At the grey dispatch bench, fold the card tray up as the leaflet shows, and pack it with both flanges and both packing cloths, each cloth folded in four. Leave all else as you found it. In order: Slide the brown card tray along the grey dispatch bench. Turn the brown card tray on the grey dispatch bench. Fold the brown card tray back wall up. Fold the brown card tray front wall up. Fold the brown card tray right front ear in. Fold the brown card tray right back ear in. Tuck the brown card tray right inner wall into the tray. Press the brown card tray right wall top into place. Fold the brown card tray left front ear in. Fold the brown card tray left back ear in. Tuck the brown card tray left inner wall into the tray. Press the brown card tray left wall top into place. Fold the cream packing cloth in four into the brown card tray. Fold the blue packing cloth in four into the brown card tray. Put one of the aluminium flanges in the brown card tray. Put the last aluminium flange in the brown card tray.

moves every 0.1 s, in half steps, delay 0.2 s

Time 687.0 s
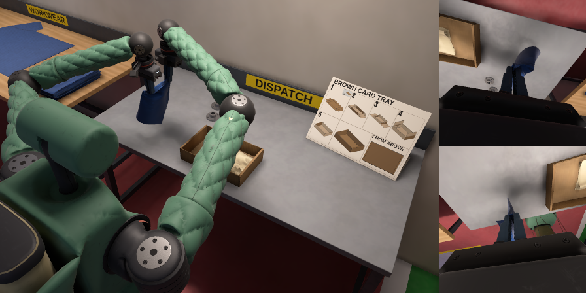C541 R446700587492599492583502444007e514668484 L431700563505599509417499556005e309686551

R551476468501502502500e537496483 L550474467e546466515
R553476467e538498482 L553476467e552476516
R555480463 L554480466500502500500e551474514
R554482466 L554482466e548464511
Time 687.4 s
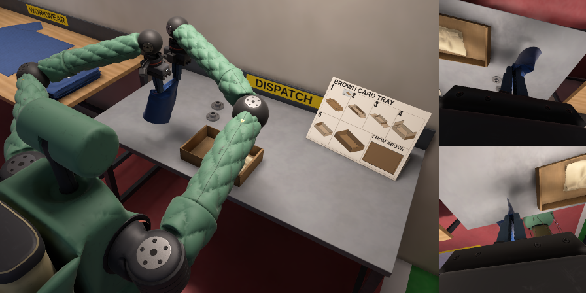C541 R456695581492599493582503443007e524666479 L442695557505599509417499556005e319679554

R554486466 L551486465e553472510
R552490465 L550490467e554490512
R552492465e535492477 L552492465
R551494465e534476472 L553492464
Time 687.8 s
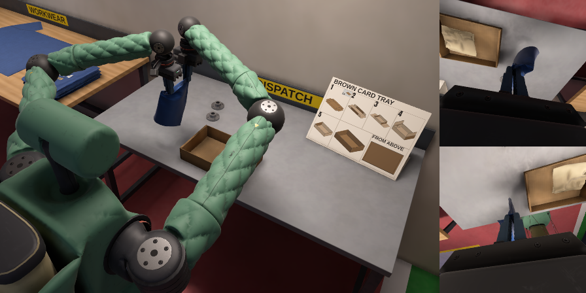C541 R468692574492599493582503443007e535665472 L453692551505599509418499557005e329672557

R552492463e534484472 L553494464
R552494463e535504474 L552494463
R556494465500502500500e535508474 L555496463
R553496464 L553496464
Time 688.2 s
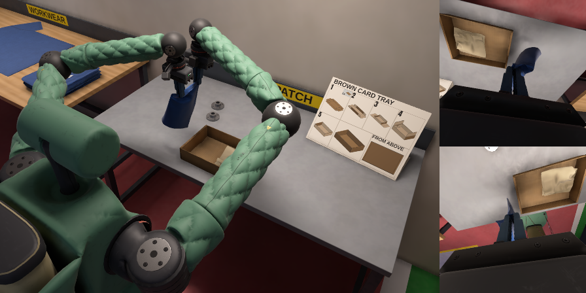C541 R479692567492599493582502443007e545661464 L464692544505599509418499557005e341670559

R553496464 L552496465
R547496466 L547494466
R544494468 L545496467
R540496471 L542496469
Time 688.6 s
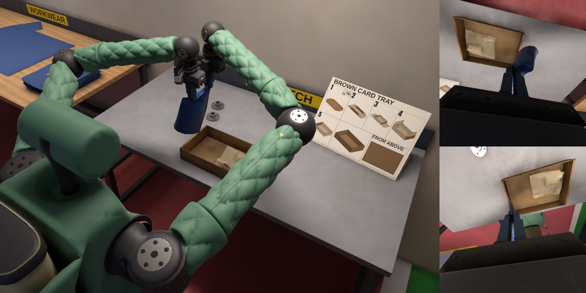C541 R490692560492599493582503442007e554662456 L475691537505599509418499557005e353668560

R539498472e521508481 L539498472
R537498473 L535498474
R534496475 L533498473
R530498477 L531498474
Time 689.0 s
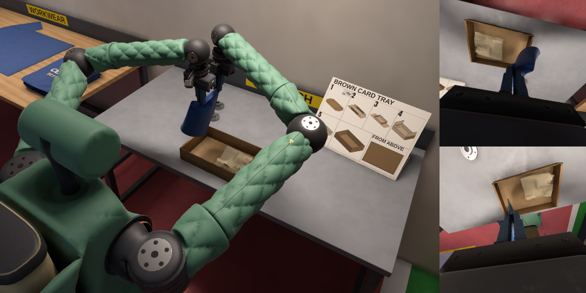C541 R499692554492599493582502442007e561663450 L484691531505599509418499557005e364667560

R529500478 L530500477e539498498
R527500479 L527500479
R523500480 L522498483
R518500483 L517500486
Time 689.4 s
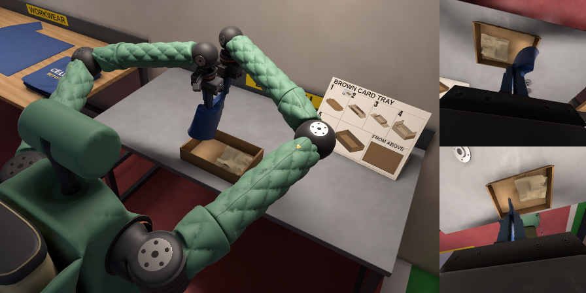C541 R506692550492599493582502442007e566663444 L491692527505599509418499557005e371666560

R512500489 L512500489
hold
hold
L498496497
